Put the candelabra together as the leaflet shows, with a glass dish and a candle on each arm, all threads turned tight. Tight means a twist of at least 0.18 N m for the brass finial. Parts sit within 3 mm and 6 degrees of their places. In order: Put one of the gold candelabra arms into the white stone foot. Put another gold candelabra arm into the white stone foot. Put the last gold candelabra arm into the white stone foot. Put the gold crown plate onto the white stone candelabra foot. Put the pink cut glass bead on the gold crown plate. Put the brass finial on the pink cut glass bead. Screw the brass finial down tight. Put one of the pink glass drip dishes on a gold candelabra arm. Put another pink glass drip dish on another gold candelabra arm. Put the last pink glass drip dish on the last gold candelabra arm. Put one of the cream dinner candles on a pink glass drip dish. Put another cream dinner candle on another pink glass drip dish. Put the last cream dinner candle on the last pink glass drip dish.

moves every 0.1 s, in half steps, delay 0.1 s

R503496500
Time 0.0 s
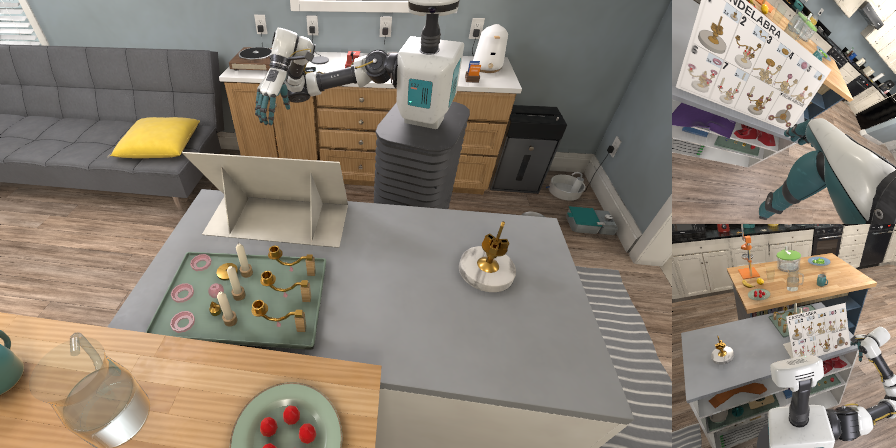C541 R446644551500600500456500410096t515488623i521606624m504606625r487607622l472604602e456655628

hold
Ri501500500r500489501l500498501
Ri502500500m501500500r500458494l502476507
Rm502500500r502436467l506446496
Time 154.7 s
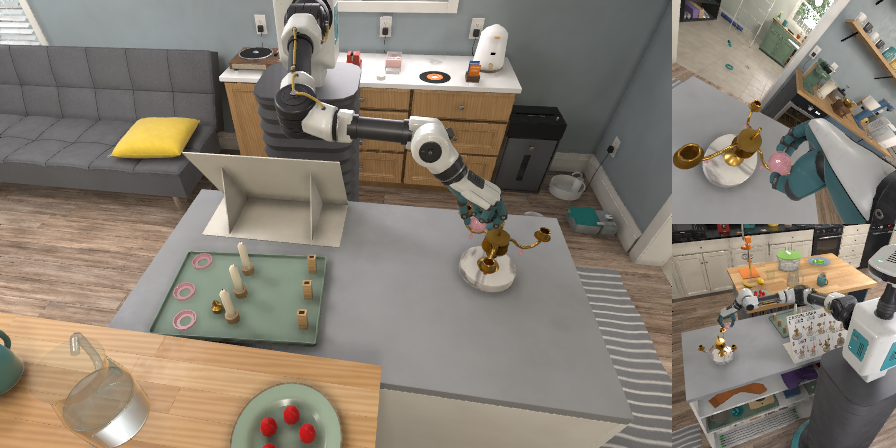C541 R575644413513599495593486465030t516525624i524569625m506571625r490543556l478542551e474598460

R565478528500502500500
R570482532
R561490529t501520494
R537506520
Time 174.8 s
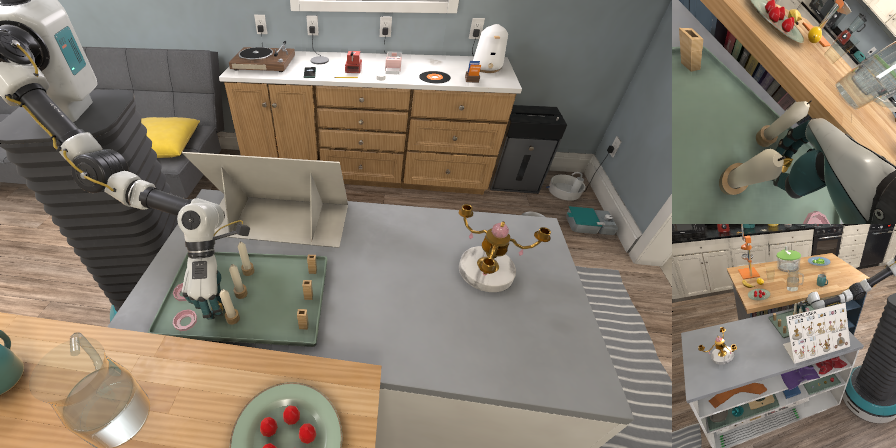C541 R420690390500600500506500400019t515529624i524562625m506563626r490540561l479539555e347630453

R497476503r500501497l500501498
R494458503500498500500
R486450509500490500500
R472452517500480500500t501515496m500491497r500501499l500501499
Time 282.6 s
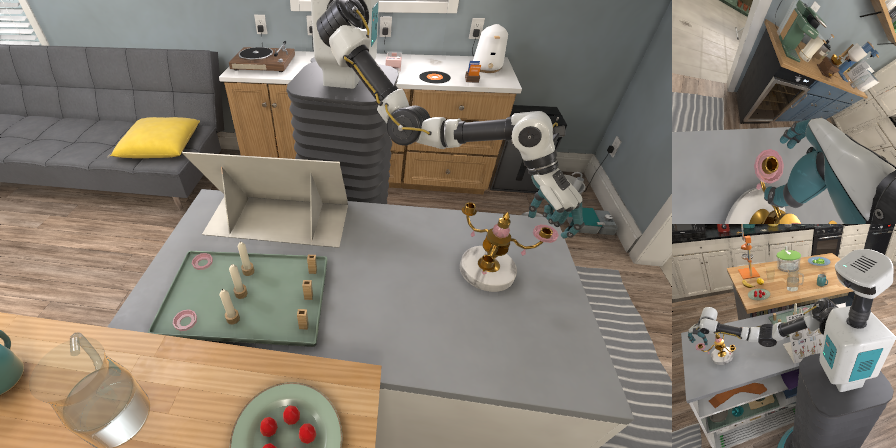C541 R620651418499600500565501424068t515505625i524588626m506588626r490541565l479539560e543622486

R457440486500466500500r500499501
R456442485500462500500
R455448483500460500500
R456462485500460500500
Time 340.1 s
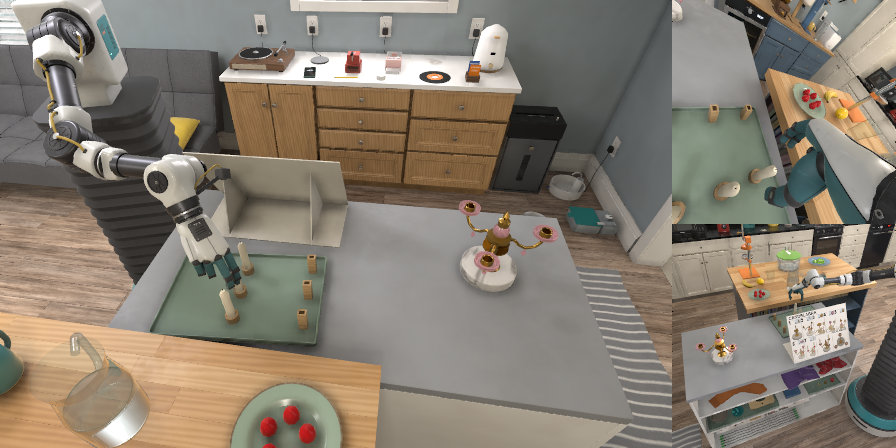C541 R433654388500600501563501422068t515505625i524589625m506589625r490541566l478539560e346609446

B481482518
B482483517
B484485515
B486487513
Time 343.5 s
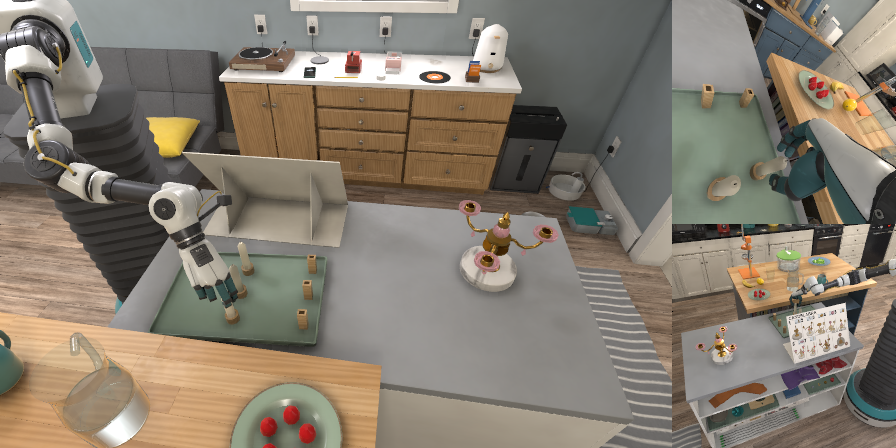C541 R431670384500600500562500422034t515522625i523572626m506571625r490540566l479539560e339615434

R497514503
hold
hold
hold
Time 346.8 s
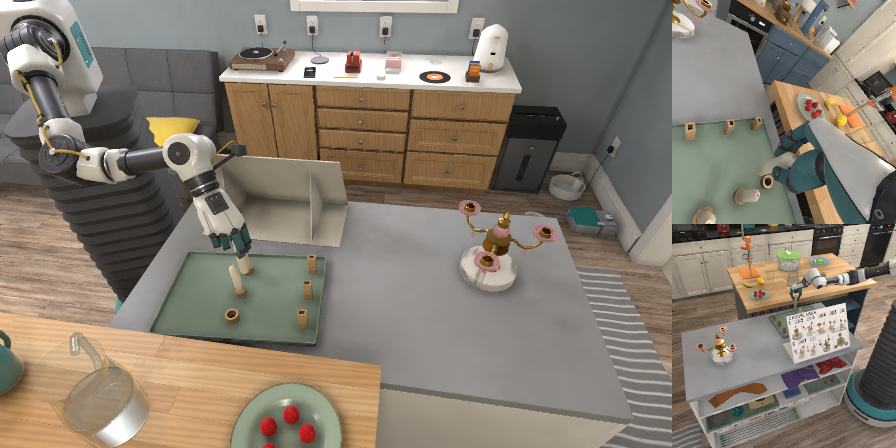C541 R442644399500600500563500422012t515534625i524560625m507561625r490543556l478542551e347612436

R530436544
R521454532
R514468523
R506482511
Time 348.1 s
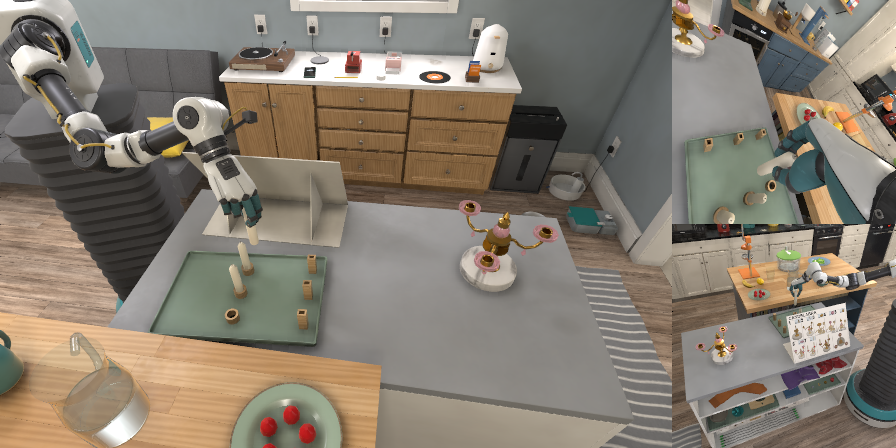C541 R447632407500600500562500422012t515534625i524560625m507561625r490543556l478542551e359612447

B525526469
B531531462
B536535456
B540538452
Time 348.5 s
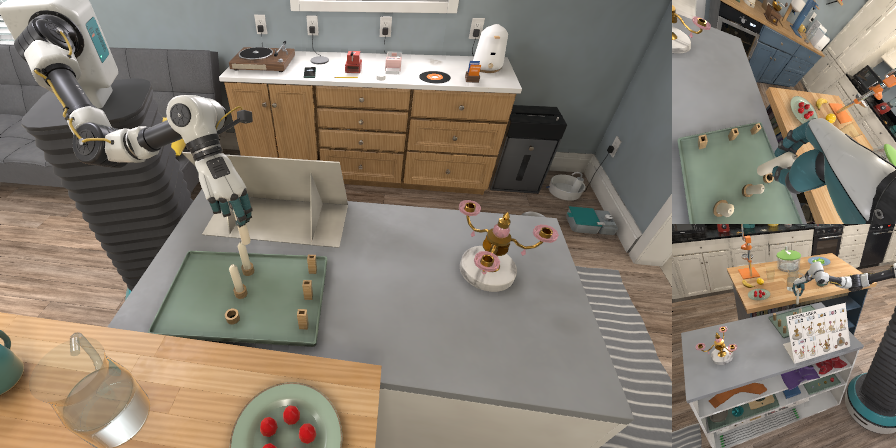C541 R442631407500600500555500416012t515534625i524560625m507561625r490543556l478542551e357612454

B543541448
B546544444
B549547440
B551548438
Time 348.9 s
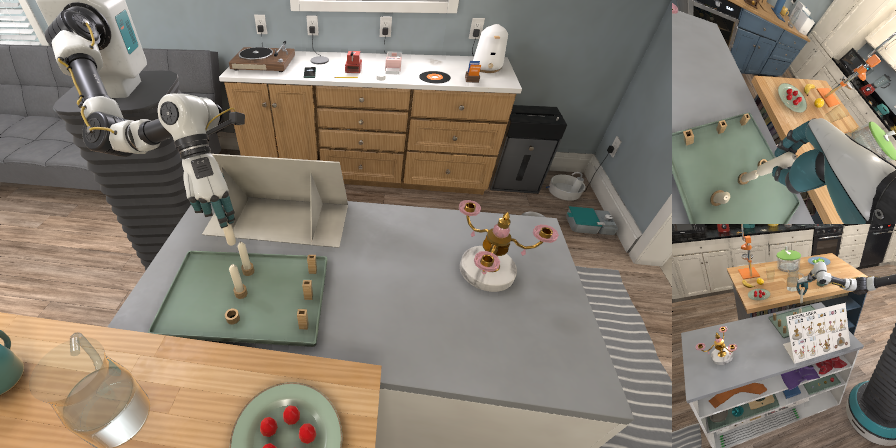C541 R433631406500600500541500409012t515534625i524560625m507561625r490543556l478542551e357612466

B552549437
B552549437
Rt503515495m499492497 B552549438
B551548439
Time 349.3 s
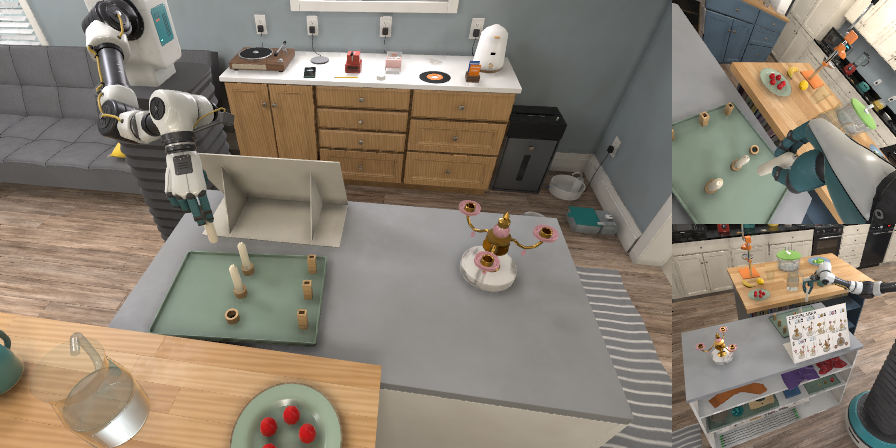C541 R423631409500600500523500403012t515534625i524560625m507561625r490543556l478542551e358612481

B548545442
B546544445
B542541448
B538537453
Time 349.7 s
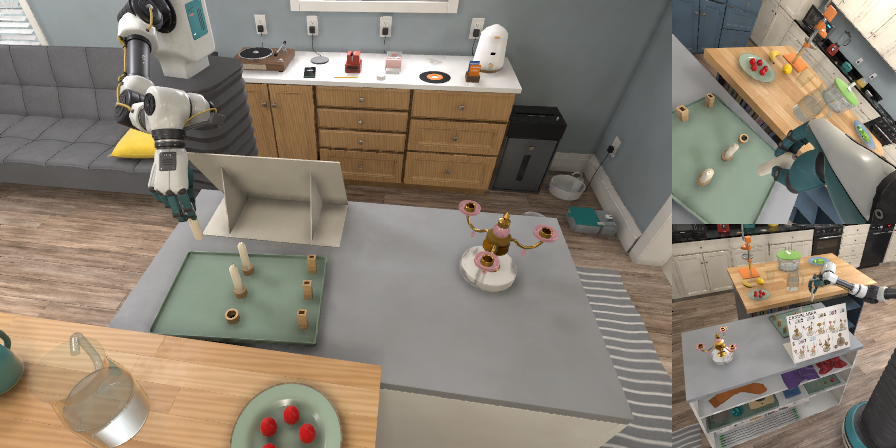C541 R414632412500600500506500400011t516534625i524560625m506561625r490543556l478542551e363612495

B534533458
B529528465
B523523471
B518518478
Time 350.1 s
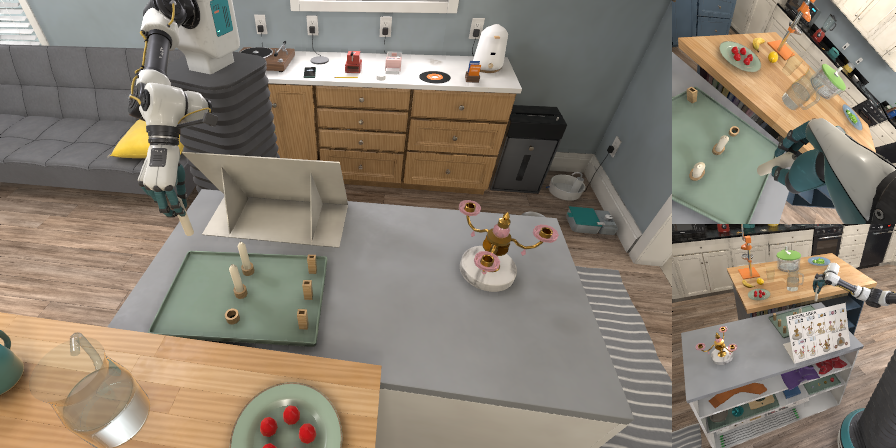C541 R407631415500600500493500400011t516534625i524560625m506560625r490543556l478542551e367612504

B512513485
B506507492
B503502498
Rt501516495m500494497 B504500501
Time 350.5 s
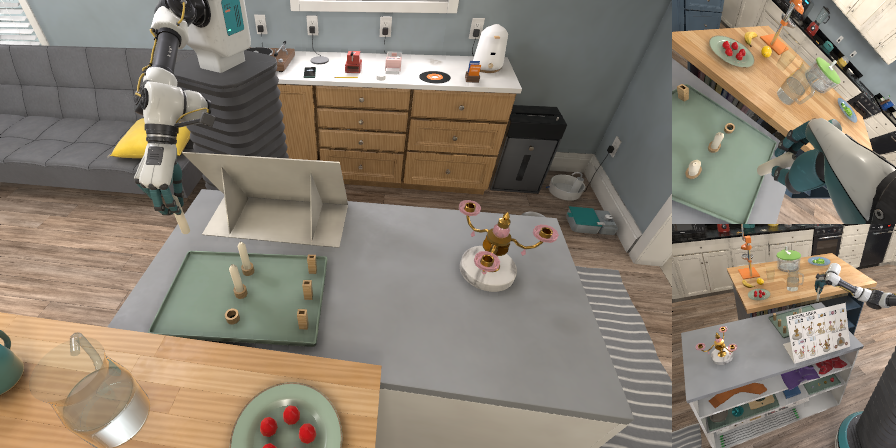C541 R405632417500600500488500401011t516534625i524560625m506560625r490543556l478542551e369612508

B508500503
B513501504
B518501504
B523502505
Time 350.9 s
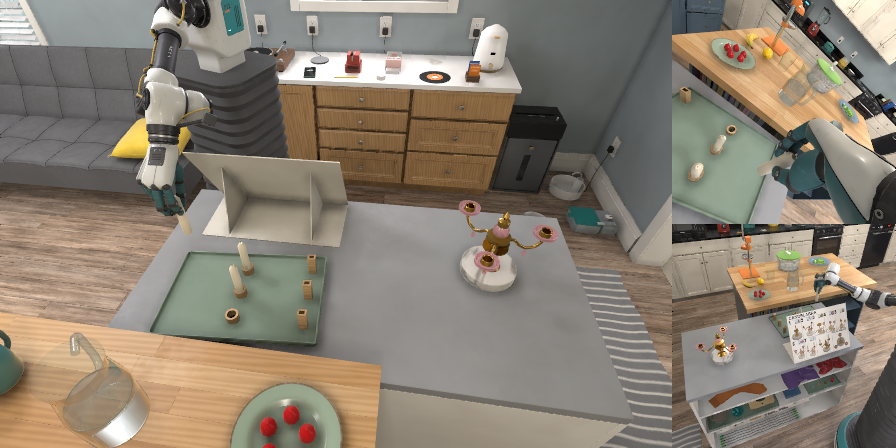C541 R408631416500600500489500401012t516534625i524560625m506561625r490543556l478542551e373612506

B527503507
B531503508
B534503508
B537503508
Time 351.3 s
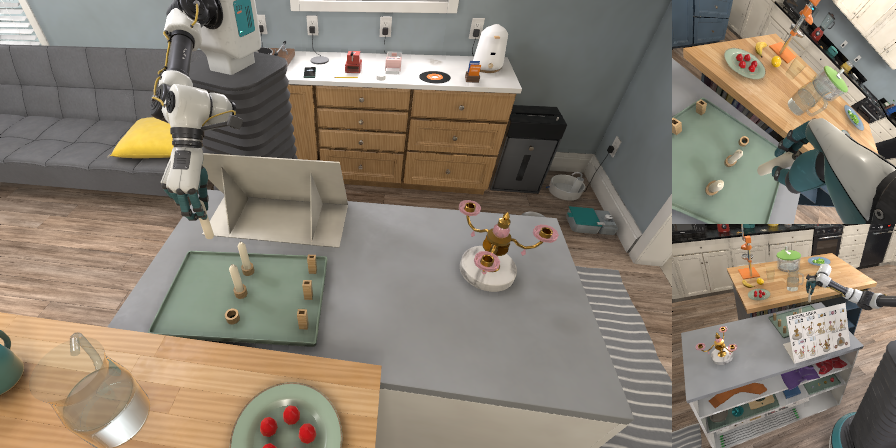C541 R421631412500600500491500400012t516534625i524560625m506561625r490543556l478542551e386612501

B540504510
B544504511
Rt500515495 B546504511
B548505511
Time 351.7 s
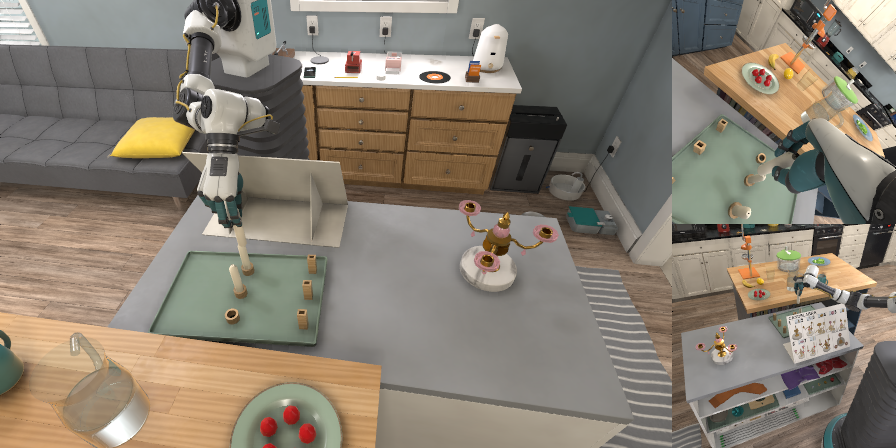C541 R444631405500600500494500400012t516534625i524560625m506561625r490543556l478542551e404612493

B549505512
B551505512
B551505512
B551505513
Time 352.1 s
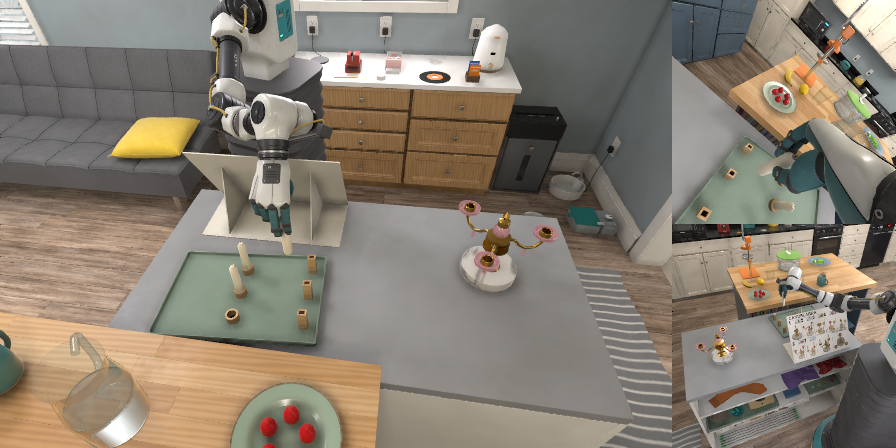C541 R471631398500600500497500400012t515534624i524560625m506561625r490543556l478542551e428612485

B551505513
B552505512
B550505512
B549505512
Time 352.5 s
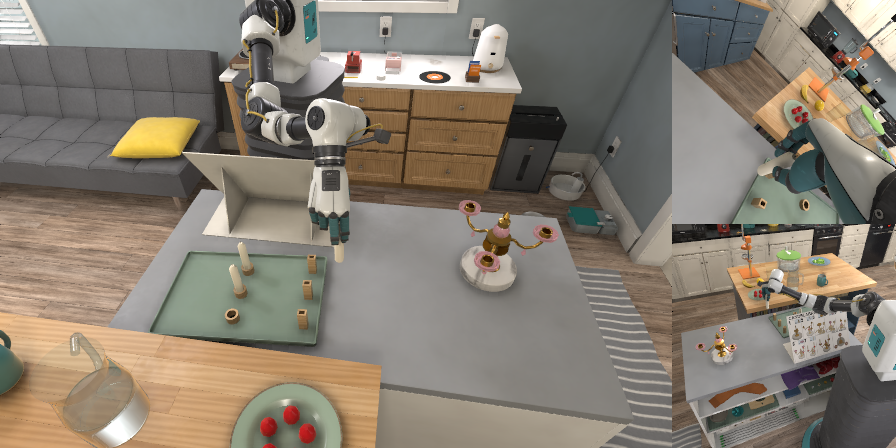C541 R500632392500600500501500400012t515534624i524560625m506561625r490543556l478542551e454612477

B547504511
B546504511
B543504511
B540504510
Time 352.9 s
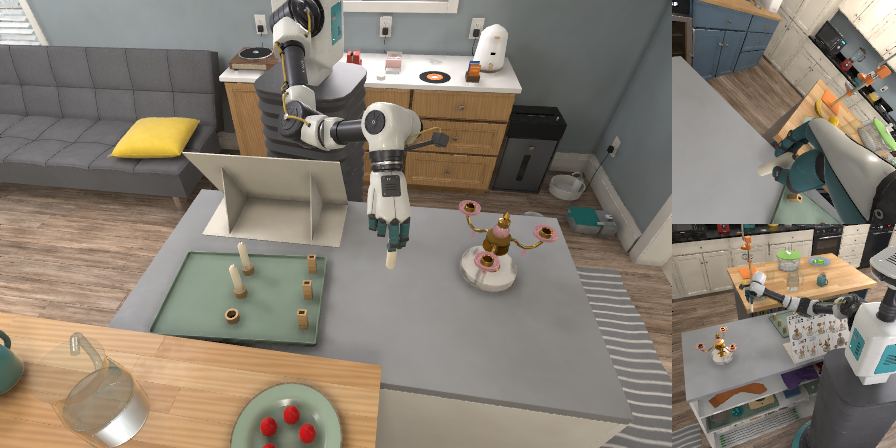C541 R527632387500600500504500400012t515534624i524560625m506561625r490543556l478542551e477612470

B537504509
B534503508
B530502507
B526502506
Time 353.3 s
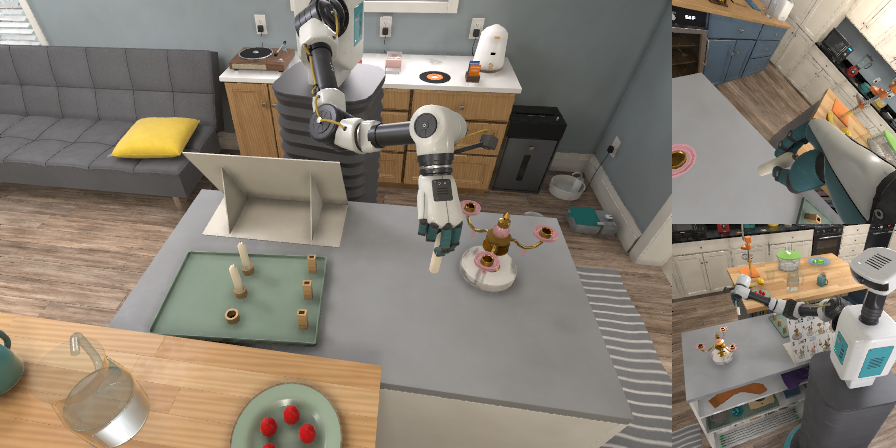C541 R548632384500600500507500400012t515534624i524560625m506561625r490543556l478542551e496612466

B522502505
B518502504
B514502503
B509501503
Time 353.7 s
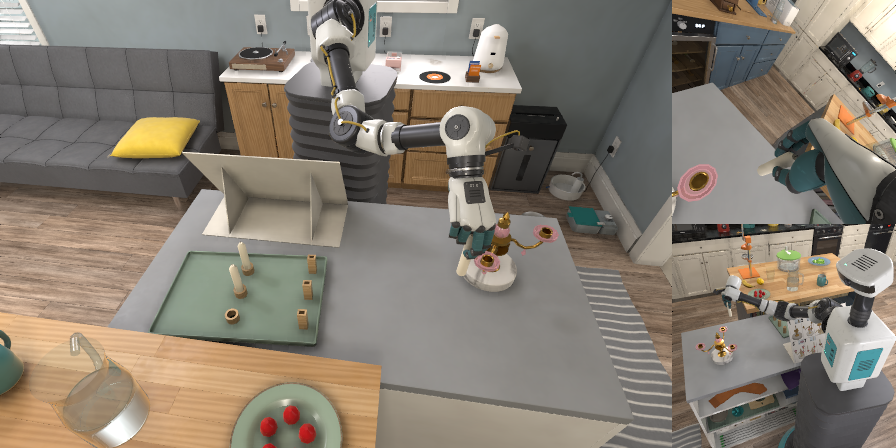C541 R561632382500600500509500400012t515534624i524560625m506561625r490543556l478542551e507612463

hold
hold
hold
hold
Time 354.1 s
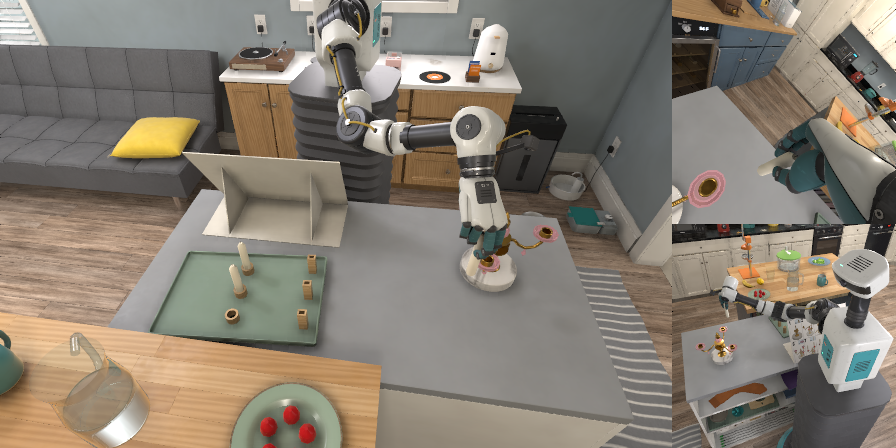C541 R564632382500600500509500400012t515534624i524560625m506561625r490543556l478542551e510612463

hold
hold
hold
hold
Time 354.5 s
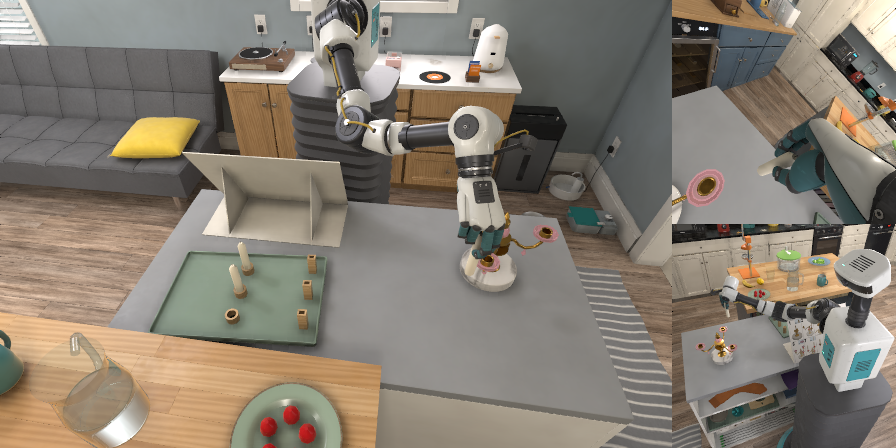C541 R564631382500600500509500400012t515534624i524560625m506561625r490543556l478542551e510612463

hold
R514496514
R533496527
R558496541500498500500
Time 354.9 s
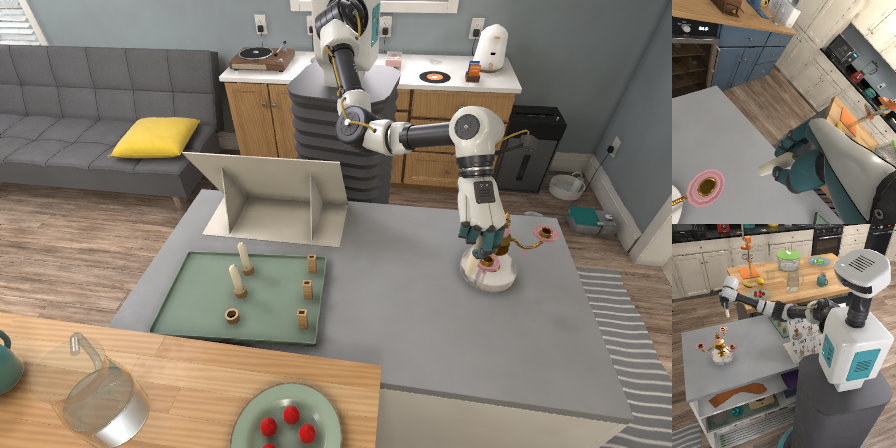C541 R564632382500600500509500400012t515534624i524560625m506561625r490543556l478542551e511612463

R572494549
R587494557500496500500
R590496560
R591496562499498499500
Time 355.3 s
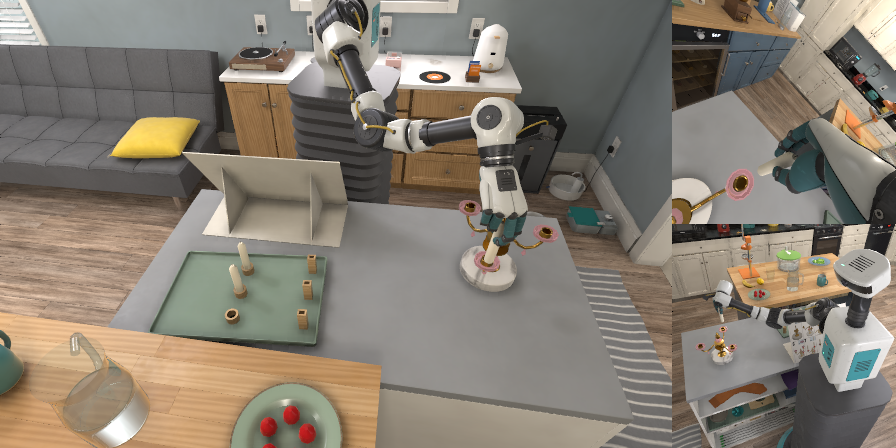C541 R578631391500600500510500401012t515534624i524560625m506561625r490543556l478542551e524616469

R591496562499498499500
R590494563
R592496563500496500500t502515495i499491497m500493498
R592496563
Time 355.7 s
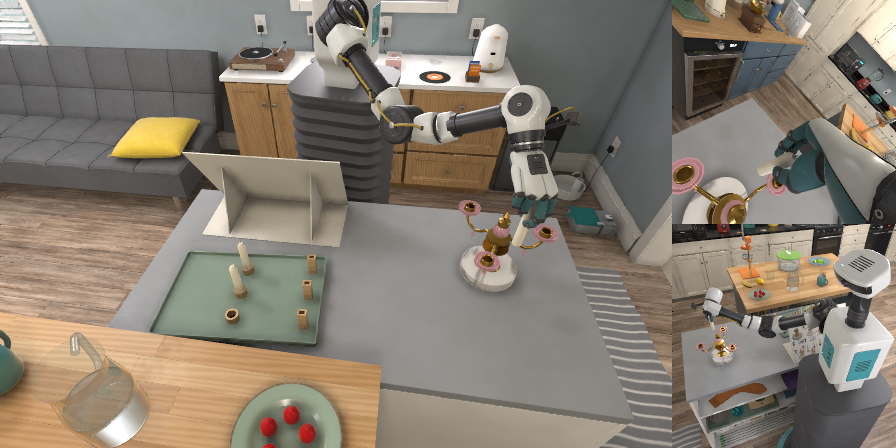C541 R597631403501600500512500401012t515534624i524560625m506561625r490543556l478542551e540617479

R591496562500496500500
R582500556
R567506546500498497500
R540518531
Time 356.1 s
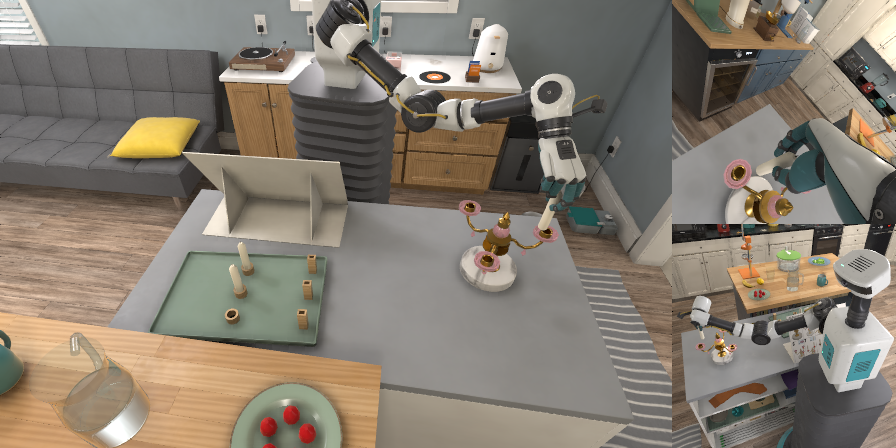C541 R615631415500600500514500401011t515534624i525560625m506561626r490543556l478542551e554612489

R514524514
R500518506
hold
R500496503
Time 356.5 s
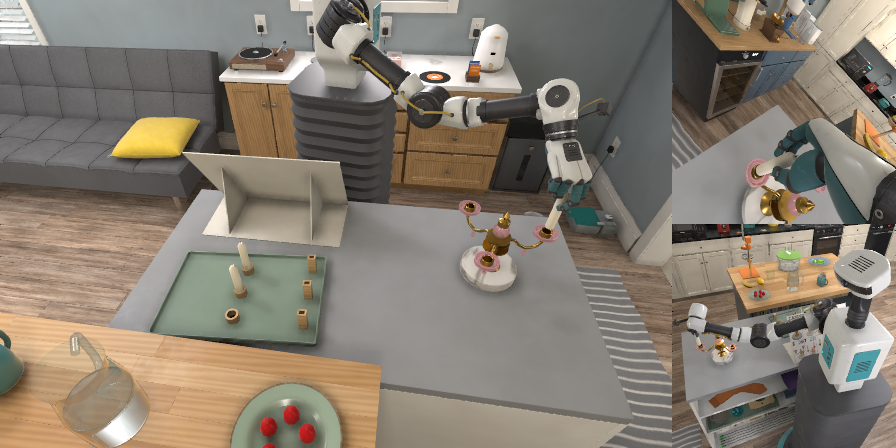C541 R621636419501600500515500401011t515534624i525560625m506561626r490543556l478542551e556613492

hold
hold
hold
hold
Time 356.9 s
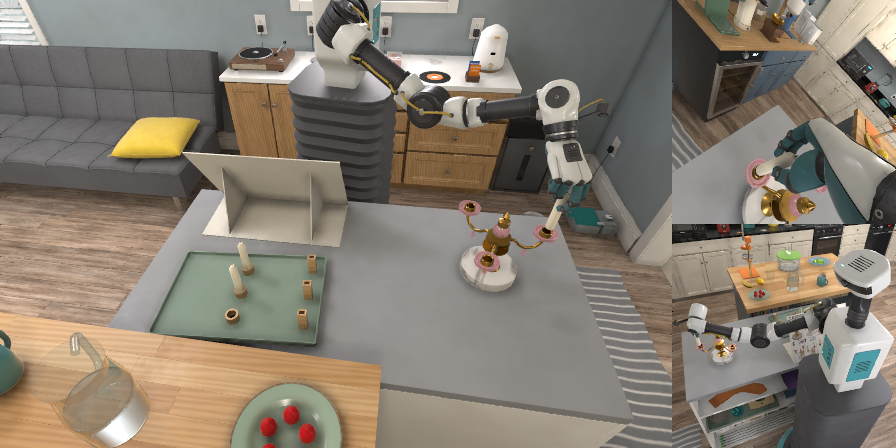C541 R621636419501600500515500401011t515534624i525560625m506561626r490543556l478542551e557612492

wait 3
R496498504497500503500
R497502506494500506500
R497508506
R499508504497500503500
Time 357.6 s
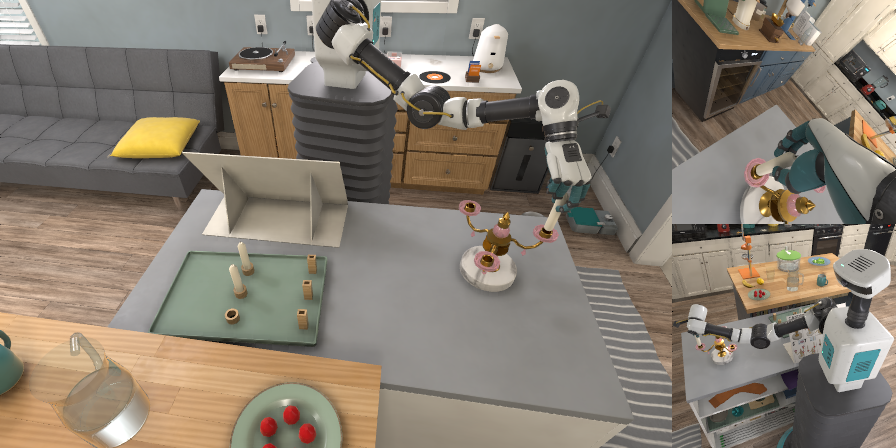C541 R621637419499600498515498401011t515534624i525560625m506561626r490543556l478542551e557613493

R497510503
R499508504t503515495m500493496
hold
hold
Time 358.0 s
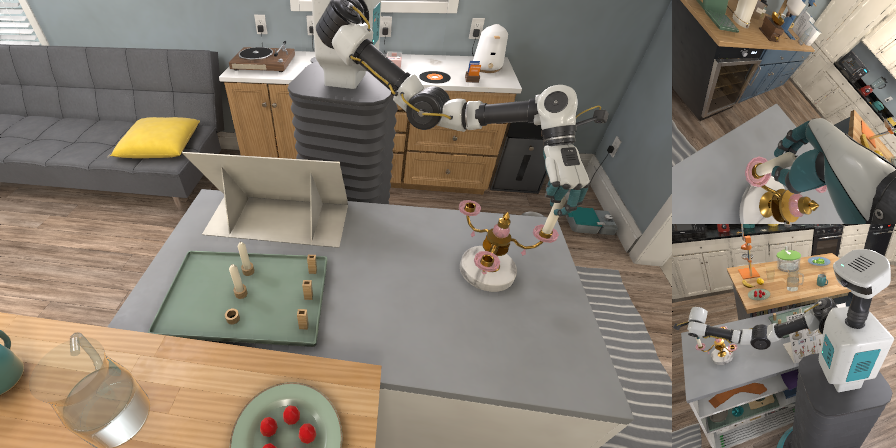C541 R620639419498600497515498401011t516534625i525560625m506561625r490543556l478542551e556614493

hold
R497502503
R497510503
R497514503
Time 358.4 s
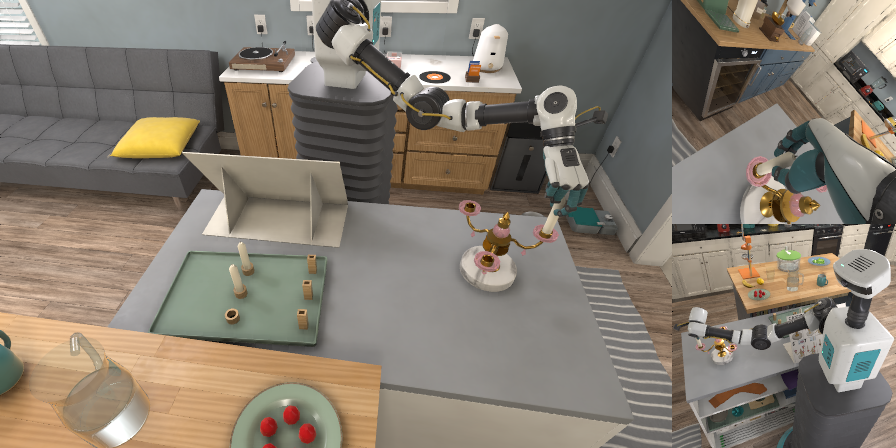C541 R620640419498600497515498401011t516534625i525560625m507561625r490543556l478542551e556614493

R499510501
R500504503
hold
hold
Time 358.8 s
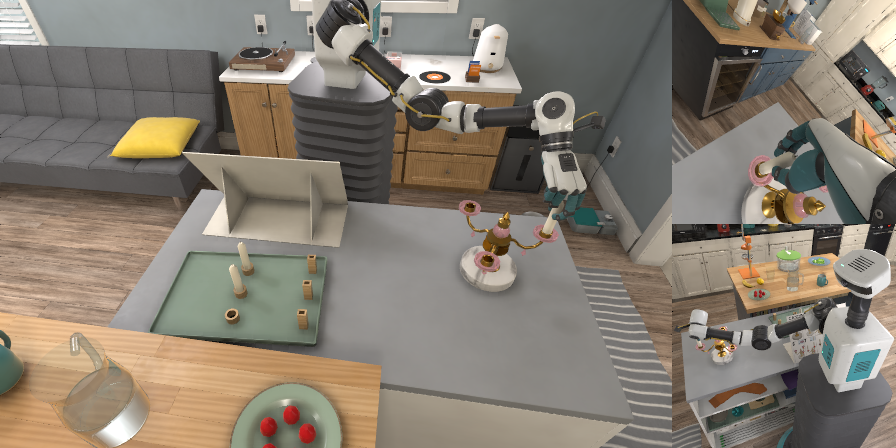C541 R620643419498600497515498401011t516534625i525560625m507561625r490543556l478542551e556615493

R497496503
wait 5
Rt501508498i499495499m500497499
Rt500499500i500499500m500499500
Rt500498500i500502500m500502500
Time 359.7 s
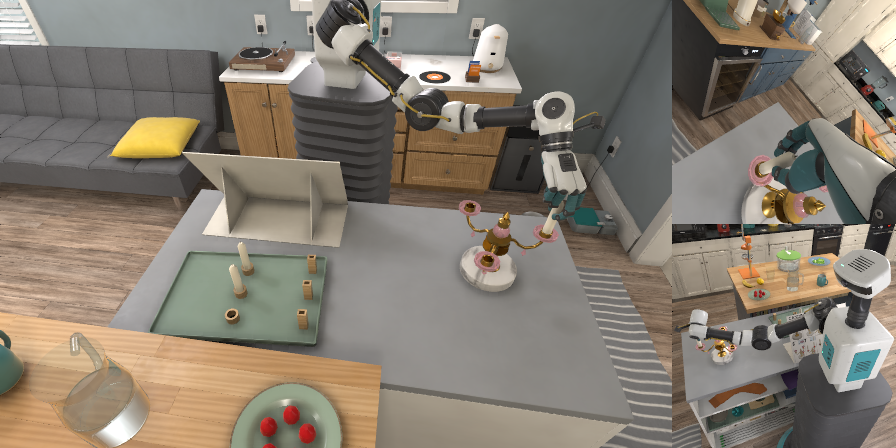C541 R620643419498600497515498401012t516534625i525560626m507561625r490543556l478542551e556615493

Rt500496500i500504500m500504500
Rt500490500i500511500m500511500r500499502l500499501
Rt499490500i499511500m500511500r500496504l500498504
R497496503i499507499m500506500r500499505l500499503
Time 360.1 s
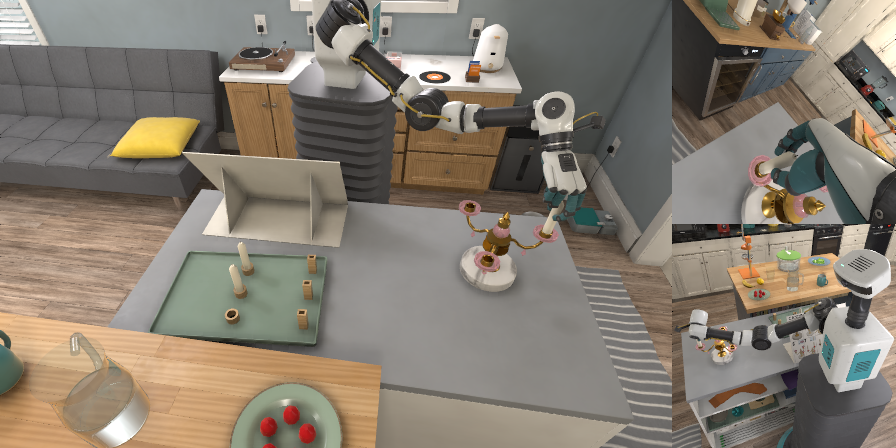C541 R620643419498600497515498401018t516530625i525563626m507564625r490543556l478542551e556615493

Rt499498499m500501500r500499503l501499505
Rr500501505
Rl500500503
Rl500500502
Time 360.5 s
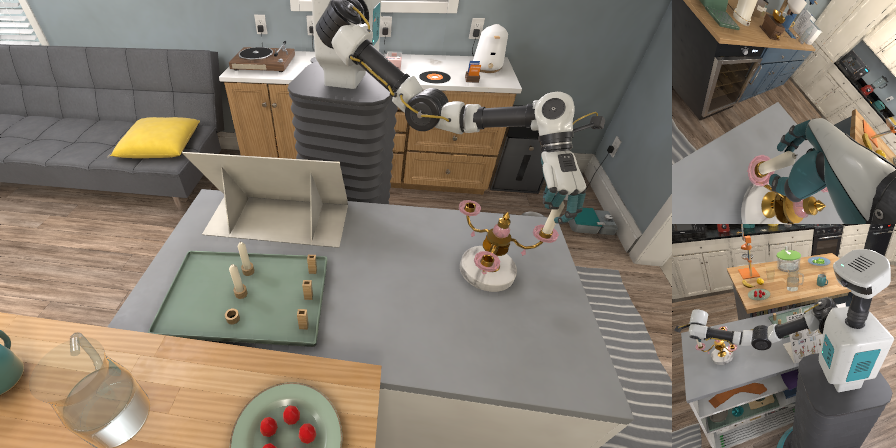C541 R620643419498600497515498401034t515522624i524572625m507572625r490541561l479540556e556615493

R500494503r500500502l500500502
R500484503
R499466504r500499501
R496448501500498500500r500499501
